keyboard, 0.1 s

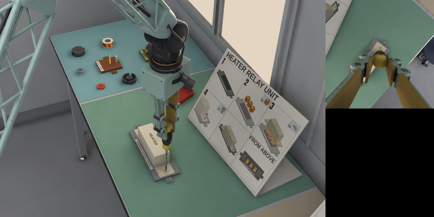R 9 994 1026, 1 100 0, -62 0 -78, 31. Base. Camera 1206, 0 67 75, 100 0 0

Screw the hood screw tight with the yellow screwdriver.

> a1 r1 w1 q9 x31
